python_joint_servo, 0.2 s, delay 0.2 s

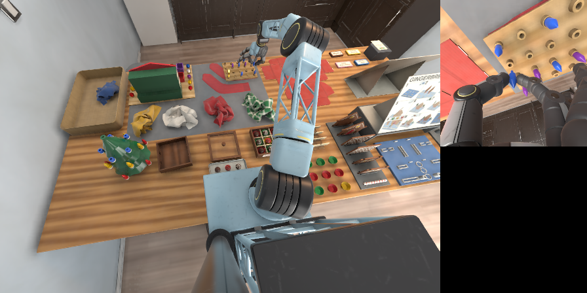R joints 23 68 23 54 -24 45 -64, 1010 -216 867, 29 -2 -96, 47 88 13, 10, tips 0 -19 175, 30 108 169, 0 14 177, -30 108 169. Torso joints 526. Base. Camera 1 193 1655, 43 -7 -90, -16 -99 0
arm.servo_j([0.407, 1.189, 0.395, 0.938, -0.419, 0.789, -1.110])
arm.gripper.move(0.010)
arm.move_thumb(0.000, -0.019, 0.175)
arm.move_index(0.030, 0.108, 0.169)
arm.move_middle(0.000, 0.014, 0.177)
arm.move_ring(-0.030, 0.108, 0.169)
torso.move(0.526)
base.move(0.000, 0.000, 0.000)

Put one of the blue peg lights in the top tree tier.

arm.servo_j([0.417, 0.965, 0.428, 1.258, -0.469, 0.718, -0.959])
arm.gripper.move(0.000)
arm.move_thumb(0.000, -0.010, 0.172)
arm.move_index(0.030, 0.096, 0.176)
arm.move_middle(0.000, 0.002, 0.173)
arm.move_ring(-0.030, 0.099, 0.175)
